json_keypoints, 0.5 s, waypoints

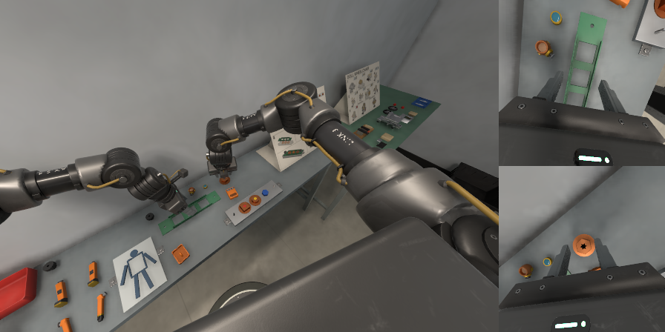R 610 -93 50, 36 -3 -93, -11 -99 -1, 46. L 506 78 51, 9 -30 -95, -96 -30 0, 67. Base. Camera 124 -29 631, 62 -24 -74, -36 -93 0
{"right": {"points": [566.8, -88.8, 161.9, 614.2, -60.2, 50.4, 606.6, -125.7, 49.9]}, "left": {"points": [494.8, 113.1, 165.4, 464.4, 64.8, 51.2, 547.6, 90.6, 51.4]}, "base": [0.0, 0.0, 0.000]}

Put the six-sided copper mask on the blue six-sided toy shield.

{"right": {"points": [568.0, -87.9, 130.5, 612.7, -80.1, 18.7, 609.7, -105.9, 18.7]}}
